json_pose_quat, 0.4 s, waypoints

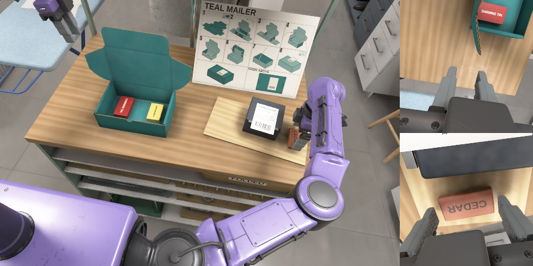R 559 -551 43, 0 0 -100, 100 -7 0, 92. L 621 212 252, 1 -18 -98, -100 -3 0, 30. Camera 13 -270 749, 56 6 -83, 18 -98 6
{"right": {"position": [0.559, -0.551, 0.043], "rotation": [0.001, -0.731, -0.682, -0.001], "gripper": 0.092}, "left": {"position": [0.621, 0.212, 0.252], "rotation": [0.061, 0.715, -0.694, 0.065], "gripper": 0.030}}

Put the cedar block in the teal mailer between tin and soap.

{"right": {"position": [0.558, -0.550, 0.027], "rotation": [0.001, -0.726, -0.688, -0.001]}, "left": {"position": [0.621, 0.213, 0.252]}}
